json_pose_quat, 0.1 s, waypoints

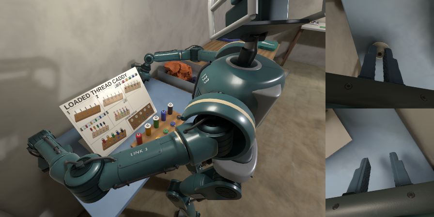R 596 -220 59, 24 39 -89, 85 -52 0, 34. L 564 403 17, 0 -1 -100, -52 -85 0, 13. Base. Camera 58 502 656, 33 -67 -67, -90 -44 0
{"right": {"position": [0.596, -0.220, 0.059], "rotation": [0.114, -0.849, -0.474, -0.202], "gripper": 0.034}, "left": {"position": [0.564, 0.403, 0.017], "rotation": [0.003, 0.963, -0.270, 0.001], "gripper": 0.013}, "base": [0.000, 0.000, 0.000]}

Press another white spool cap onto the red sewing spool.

{"right": {"position": [0.595, -0.219, 0.062], "rotation": [0.115, -0.850, -0.472, -0.202]}, "left": {"position": [0.561, 0.400, 0.024], "gripper": 0.000}, "base": [0.000, 0.000, -0.001]}
